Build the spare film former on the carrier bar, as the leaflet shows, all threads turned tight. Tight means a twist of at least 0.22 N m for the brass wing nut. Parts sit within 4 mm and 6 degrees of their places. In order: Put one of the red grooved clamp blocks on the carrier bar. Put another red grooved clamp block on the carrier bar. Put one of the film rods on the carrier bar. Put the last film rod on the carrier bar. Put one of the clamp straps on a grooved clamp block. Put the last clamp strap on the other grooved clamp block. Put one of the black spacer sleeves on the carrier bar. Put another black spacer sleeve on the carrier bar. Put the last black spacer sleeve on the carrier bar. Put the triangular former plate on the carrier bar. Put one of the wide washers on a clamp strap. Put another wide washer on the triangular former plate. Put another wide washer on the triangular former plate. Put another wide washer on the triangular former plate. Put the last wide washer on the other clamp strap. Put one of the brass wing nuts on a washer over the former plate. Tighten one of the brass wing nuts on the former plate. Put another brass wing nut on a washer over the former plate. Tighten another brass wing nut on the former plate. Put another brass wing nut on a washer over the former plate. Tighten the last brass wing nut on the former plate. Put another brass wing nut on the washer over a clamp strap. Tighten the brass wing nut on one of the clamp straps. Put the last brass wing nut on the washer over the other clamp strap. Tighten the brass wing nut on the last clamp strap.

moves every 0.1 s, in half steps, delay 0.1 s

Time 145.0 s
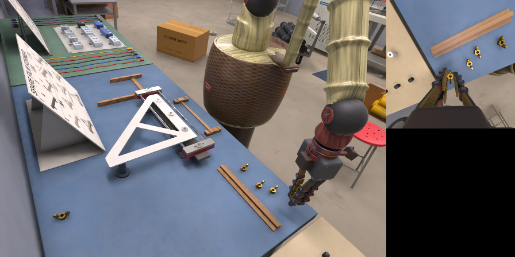C539 R586635352501600498479502598014e580491428

R415446578503416501500
R409468580503408501500
R409488585503406501500
R409494585503406501500
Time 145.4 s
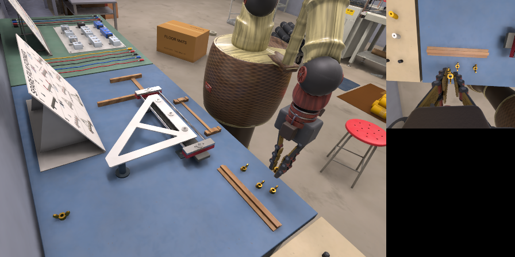C539 R571622366501600498432502573014e572477439

R407498587501406502500
R407496585501406502500
R407498585501406502500
R407498585501406502500
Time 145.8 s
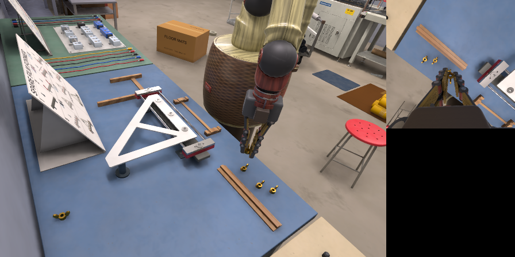C539 R552622383501600499401501517014e562471448

R407498585501406502500
R407496585501408502500
R407496585501408502500
R407498587501406502500
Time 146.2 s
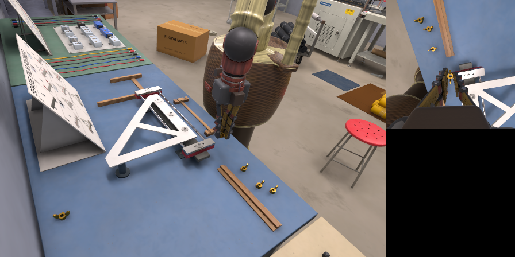C539 R534622399501600499411501454014e553467457

R407498585501406504500
R405498586501408504500
R404502588501416502500
R404504588501428502500
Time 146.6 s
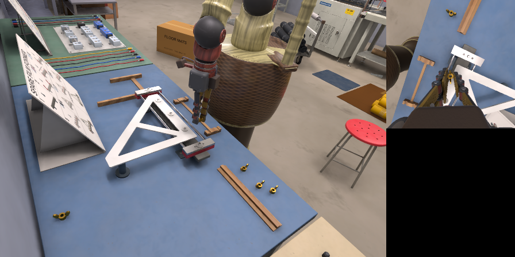C539 R515622416501600500457500410014e543465465

R414510581501450502500
R428514567501470504500
R452518546501486504500
R473518526
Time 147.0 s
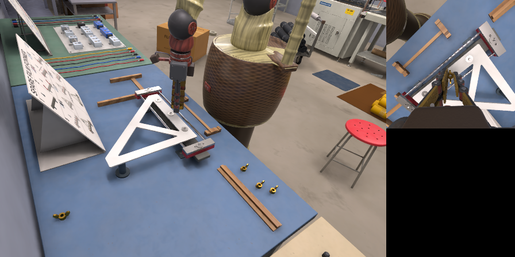C539 R498624432501600499493499400014e533465472

R489512512501498502500
hold
hold
hold
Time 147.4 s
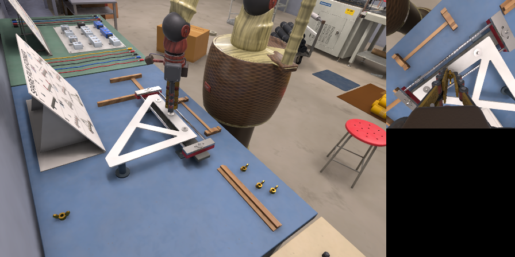C539 R494627435500600500496500400014e530467472

hold
R501502502
R500508500
R501510502
R501508502500508500500
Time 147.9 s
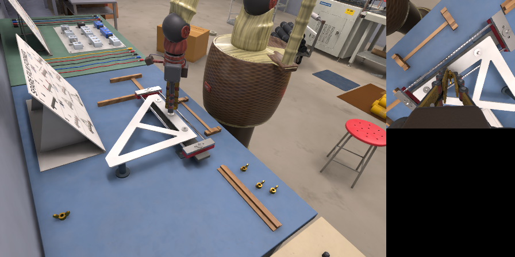C539 R494628435500600500496500400014e530468472

R501504504500546500500
R499500503499590503500
R499496503499616503500
R499496504501620502500
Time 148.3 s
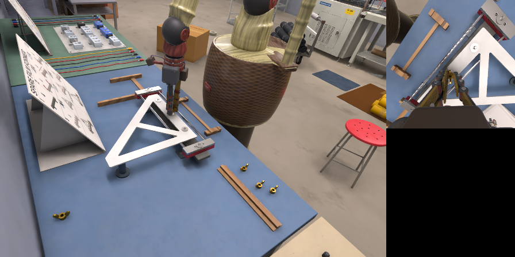C539 R494630435500600500466500406014e529469471

R499496504500620500500
R499496504500620500500
R499496504500622500500
R499496504500622500500
